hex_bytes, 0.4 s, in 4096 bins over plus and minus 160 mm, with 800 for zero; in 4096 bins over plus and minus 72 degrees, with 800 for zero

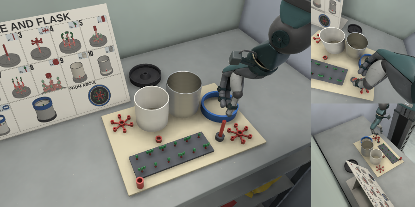R 171 452 436, -20 92 -33, -12 31 94, 16, tips 15 14 124, 20 43 118, 5 46 118. Base. Camera 573, 0 72 70, 100 1 0

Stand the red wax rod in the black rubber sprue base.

7BC80592580881781BD45800800800800800800800800800800800800
